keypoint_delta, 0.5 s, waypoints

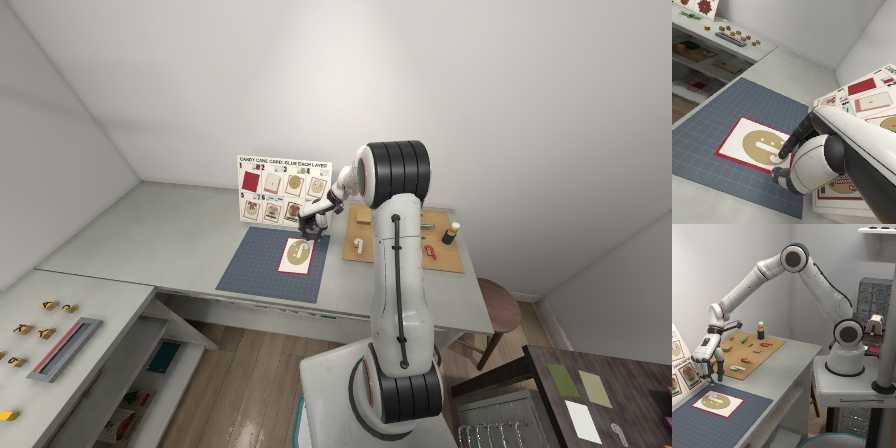R -95 698 586, -5 98 -21, -97 0 23, 6, tips 21 47 177, 22 86 178, 9 62 106, -14 57 94, -30 56 85. Base. Camera 1566, 0 72 69, 100 0 0

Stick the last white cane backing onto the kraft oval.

R668501516501499499501499498t500500500i499500500m500500500r500500499l500500500 B500500500
